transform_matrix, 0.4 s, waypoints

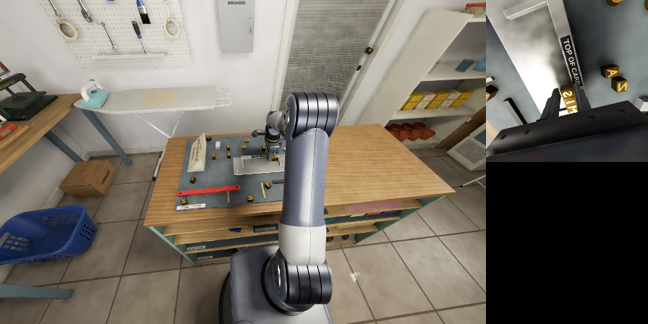R 577 -54 42, 0 0 -100, 100 -2 0, 28. Base. Head -6 49. Camera 19 145 655, 66 -7 -75, -11 -99 0
matrix: 0.020 1.000 -0.001 0.577 1.000 -0.020 0.003 -0.054 0.003 -0.001 -1.000 0.042; gripper: 0.028
base: 0.000 0.000 0.000
head: -0.111 0.849

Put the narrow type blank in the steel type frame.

matrix: 0.208 0.978 0.000 0.594 0.978 -0.208 0.002 -0.083 0.002 0.000 -1.000 0.066
